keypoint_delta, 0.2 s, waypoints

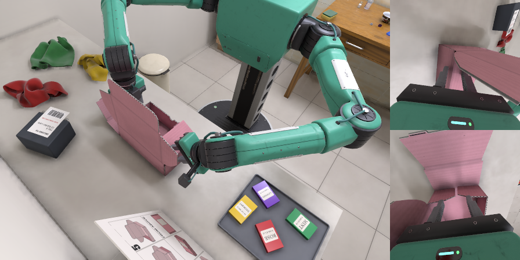R -172 656 572, 8 99 -8, 64 1 77, 56. L -14 646 403, -51 74 44, -55 -68 49, 34. Base. Camera 737, 5 79 61, 100 -6 0

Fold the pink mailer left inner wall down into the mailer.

R499507499502500505496499498 L489492516516533475518515473 B500500500
